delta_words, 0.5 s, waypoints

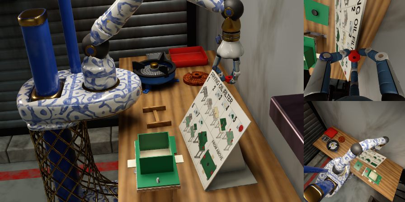R 241 618 1251, 0 100 1, 98 0 -20, 25, tips 0 -21 146, 19 10 146, -17 10 146. Base. Camera 939, -3 49 87, 100 6 0

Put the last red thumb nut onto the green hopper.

R left 74 near 133 cw 4 close 15t500507497i490495495m510493495 B500500500
